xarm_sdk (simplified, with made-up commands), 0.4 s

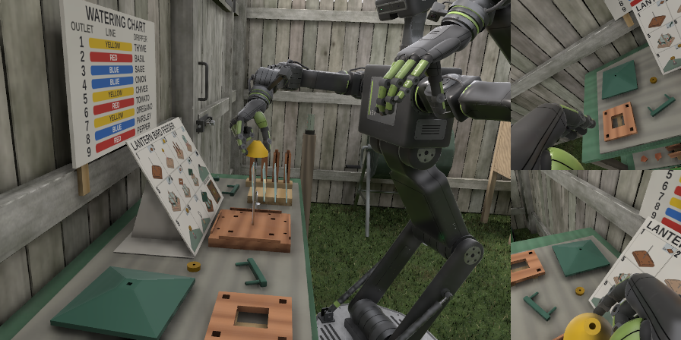R 571 199 1062, -16 45 -88, 94 35 1, 35, tips 16 11 124, 15 78 125, 6 45 63, -10 43 56, -22 42 51. L 389 544 1210, 0 0 -100, -100 0 0, 96, tips 15 12 123, 21 -106 124, 4 -106 125, -13 -107 122, -28 -104 102. Base. Camera 828 1140 1271, -26 -93 -26, -97 25 4
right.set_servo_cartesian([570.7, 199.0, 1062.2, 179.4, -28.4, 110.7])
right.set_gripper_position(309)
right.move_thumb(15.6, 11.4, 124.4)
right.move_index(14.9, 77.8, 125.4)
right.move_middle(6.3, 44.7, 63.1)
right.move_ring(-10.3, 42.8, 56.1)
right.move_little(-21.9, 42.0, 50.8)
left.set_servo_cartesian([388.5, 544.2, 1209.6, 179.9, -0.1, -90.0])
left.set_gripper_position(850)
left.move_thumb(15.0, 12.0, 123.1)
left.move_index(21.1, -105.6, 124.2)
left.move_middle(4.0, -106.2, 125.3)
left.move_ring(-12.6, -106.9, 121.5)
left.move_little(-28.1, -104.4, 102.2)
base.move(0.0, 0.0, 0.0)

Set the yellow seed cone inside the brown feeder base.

right.set_servo_cartesian([570.0, 197.1, 1056.1, 179.5, -28.9, 110.6])
right.set_gripper_position(174)
right.move_thumb(17.0, 34.5, 121.3)
right.move_index(17.0, 55.3, 120.2)
right.move_ring(-10.5, 43.1, 56.1)
right.move_little(-21.5, 42.0, 50.7)
left.set_servo_cartesian([388.6, 544.0, 1209.5, 179.9, -0.1, -90.0])
base.move(0.1, 0.1, 0.0)
